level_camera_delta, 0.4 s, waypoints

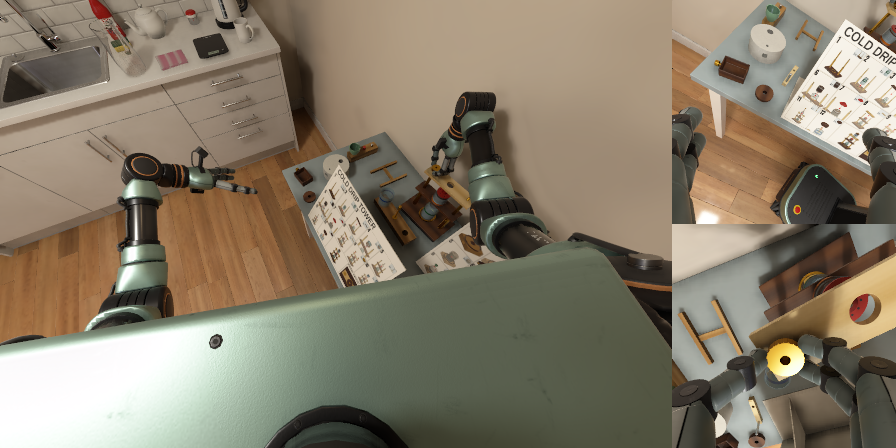R 354 625 517, -1 100 0, 18 0 -98, 23, tips 0 -21 146, 12 19 146, -12 19 146. L -298 576 417, 65 67 37, 69 -31 -65, 126, tips 0 75 145, 12 -74 147, -12 -74 147. Base. Camera 890, 0 90 43, 100 0 0

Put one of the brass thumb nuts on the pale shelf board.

R500502500500500500511t500494499i500506500m500506500 L500500500500500500500 B500500500
